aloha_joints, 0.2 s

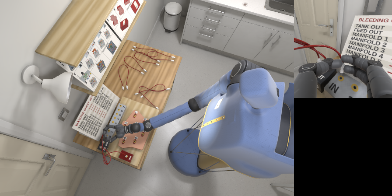R joints 13 -1 -47 85 14 -19 96, 825 285 934, 85 49 -21, 51 -86 3, 0, tips 0 -13 159, 15 4 160, -15 12 161. Torso joints 916. Base. Camera 389 439 2438, 14 -35 -93, -93 -37 0
[0.234, -0.009, -0.817, 1.489, 0.249, -0.333, 1.673, 0.00, 0.000, -0.013, 0.159, 0.015, 0.004, 0.160, -0.015, 0.012, 0.161, 0.916, 0.000, 0.000, 0.000]

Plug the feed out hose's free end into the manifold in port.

[0.229, -0.007, -0.818, 1.492, 0.250, -0.331, 1.672, 0.00, 0.000, 0.000, 0.152, 0.015, -0.004, 0.155, -0.015, 0.000, 0.154, 0.916, 0.000, 0.000, 0.000]
